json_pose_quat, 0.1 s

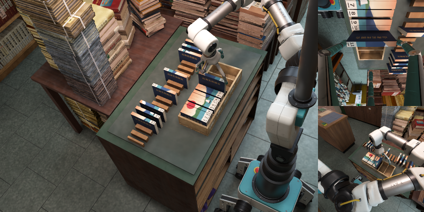R 430 -211 204, 1 -33 -94, 86 -47 18, 155, tips 0 -86 200, 77 45 200, -65 38 203. Base. Camera -18 717 1397, 40 -42 -81, -84 -52 -15
{"arm": {"position": [0.430, -0.211, 0.204], "rotation": [0.149, 0.854, 0.492, -0.077], "gripper": 0.155, "thumb": [0.000, -0.086, 0.200], "index": [0.077, 0.045, 0.200], "middle": [-0.065, 0.038, 0.203]}, "base": [0.000, 0.000, 0.000]}

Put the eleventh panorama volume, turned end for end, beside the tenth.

{"arm": {"position": [0.430, -0.209, 0.174], "rotation": [0.146, 0.855, 0.492, -0.074], "gripper": 0.140, "thumb": [0.000, -0.078, 0.201], "index": [0.068, 0.034, 0.203], "middle": [-0.066, 0.038, 0.203]}}
